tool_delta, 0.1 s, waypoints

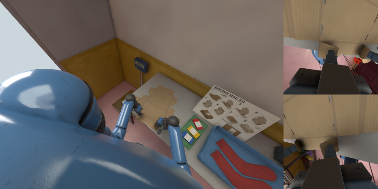R 140 807 249, -27 94 20, 80 34 -49, 0. L -17 808 344, 30 94 -16, 80 -34 -49, 0. Base. Camera 857, 0 82 57, 100 0 0

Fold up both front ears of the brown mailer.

R500489525500499500500 L500512524500499500500 B500500500
